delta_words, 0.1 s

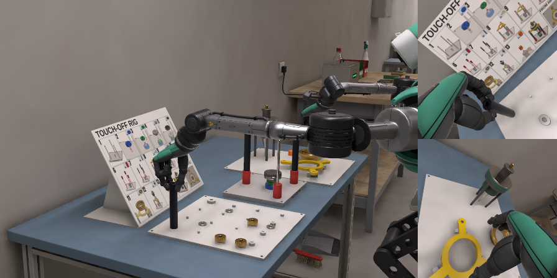R 374 450 1905, 0 100 0, -47 0 88, 96, tips 15 -12 123, 21 106 124, 4 106 125, -13 107 122, -28 104 102. L -92 464 1363, 0 100 -1, 79 -1 -61, 14, tips 15 -32 124, 24 -62 125, 6 -61 125, -10 -40 62, -21 -39 55. Base. Camera 587, 0 24 97, 100 -1 0

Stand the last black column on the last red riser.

R right 0 L up 2 close 14t501483495i498509497m500508496r500500497l501500499 B500500500
